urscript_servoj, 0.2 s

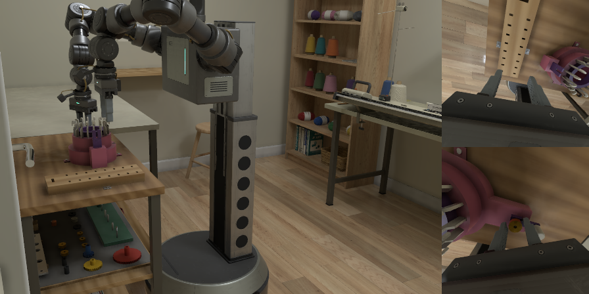R joints 109 15 -126 112 -55 6 -25, 471 -145 80, 0 0 -100, 47 -88 0, 34. L joints 122 33 -117 117 -71 20 -10, 473 240 212, 0 0 -100, -2 -100 0, 55. Torso joints 684. Base. Camera 807 1631 531, -45 -85 -29, -88 47 2
servoj([1.9102, 0.2660, -2.2064, 1.9612, -0.9589, 0.1115, -0.4363]) # right
rq_move(176) # right
servoj([2.1338, 0.5809, -2.0346, 2.0505, -1.2332, 0.3456, -0.1740]) # left
rq_move(128) # left
set_torso([0.684])
set_base([0.000, 0.000, 0.0000])

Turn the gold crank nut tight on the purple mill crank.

servoj([1.9258, 0.2590, -2.2262, 1.9655, -0.9366, 0.1160, -0.9455]) # right
servoj([2.1351, 0.5804, -2.0340, 2.0503, -1.2337, 0.3470, -0.1735]) # left
set_base([0.000, 0.000, -0.0004])
